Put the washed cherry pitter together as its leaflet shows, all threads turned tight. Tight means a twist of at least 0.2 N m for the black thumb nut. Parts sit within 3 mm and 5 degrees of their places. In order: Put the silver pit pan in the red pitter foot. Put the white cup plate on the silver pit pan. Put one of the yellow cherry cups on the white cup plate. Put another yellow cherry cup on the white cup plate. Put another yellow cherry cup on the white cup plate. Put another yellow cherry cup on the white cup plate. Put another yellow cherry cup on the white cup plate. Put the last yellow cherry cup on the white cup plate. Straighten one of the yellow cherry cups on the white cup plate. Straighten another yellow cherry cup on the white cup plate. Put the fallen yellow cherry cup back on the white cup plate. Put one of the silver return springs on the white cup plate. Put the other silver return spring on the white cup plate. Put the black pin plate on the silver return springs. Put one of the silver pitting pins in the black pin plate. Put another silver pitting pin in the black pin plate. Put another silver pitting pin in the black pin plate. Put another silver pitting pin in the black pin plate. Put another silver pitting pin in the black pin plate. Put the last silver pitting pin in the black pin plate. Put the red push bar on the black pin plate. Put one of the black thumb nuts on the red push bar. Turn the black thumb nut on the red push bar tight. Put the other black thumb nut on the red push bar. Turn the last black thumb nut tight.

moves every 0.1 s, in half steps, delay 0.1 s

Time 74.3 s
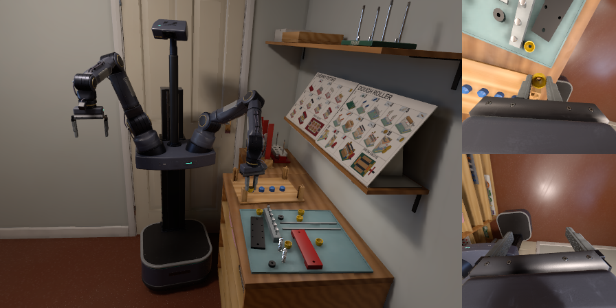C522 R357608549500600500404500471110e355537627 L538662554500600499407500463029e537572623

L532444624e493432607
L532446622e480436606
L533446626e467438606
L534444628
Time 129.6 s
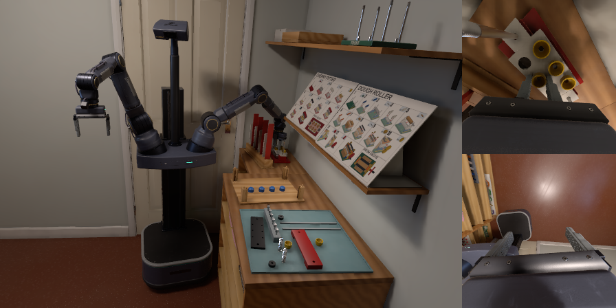C522 R358608552500600500404500471110e356537629 L596677732501600501578500438029e549574687

L498498501500500500508
hold
hold
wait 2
L498490501
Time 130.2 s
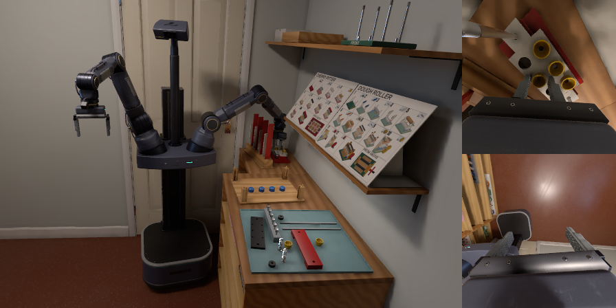C522 R358608552500600500404500471110e356537629 L596677732501600501578500438037e549574687

L498470501
L497438499
L497402497
L495376491499500498505
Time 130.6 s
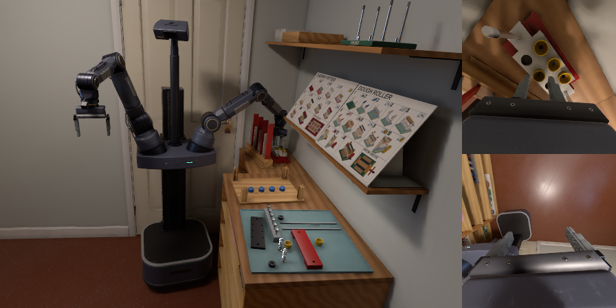C522 R358608552500600500404500471110e356537629 L596665732501600501578500438037e546567685

L491366480
L484364463497500503500
L478372446494500506500
L473382431494500506500
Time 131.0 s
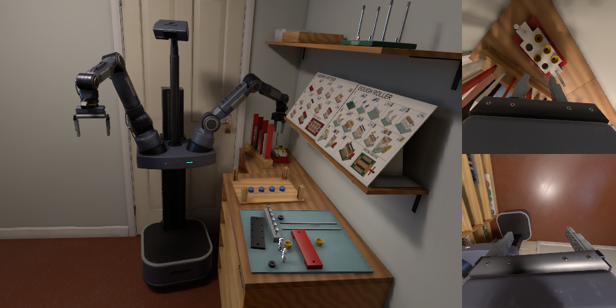C522 R358608552500600500404500471110e356537629 L594641727500600499578499438042e537557682

L468388422494500506500
L463396413492500507500
L455408403492500507500
L445430392494500506500
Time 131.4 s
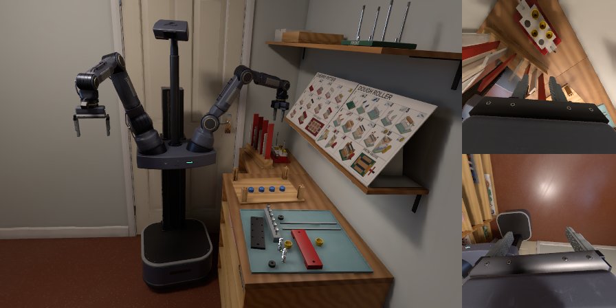C522 R358608552500600500404500471110e356537629 L587618710496600495578499438042e524545676

L437456384495500504500
L433484379
L434506376
L444522375497502503500
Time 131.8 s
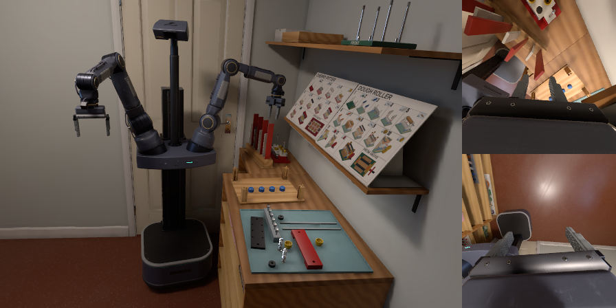C522 R358608552500600500404500471110e356537629 L572611682495600492578499438042e499535679

L457534371495502504500
L473542368495500504500
L486548368493500504500
L495554369492500507500
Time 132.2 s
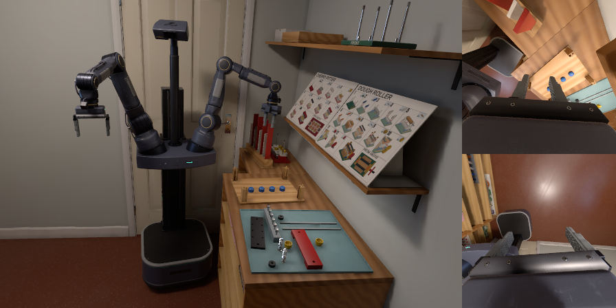C522 R358608552500600500404500471110e356537629 L565619654492599490578500437042e499535680

L500554372494500506500
L502554371493500504500
L501554369492500503500
L500554372493500504500
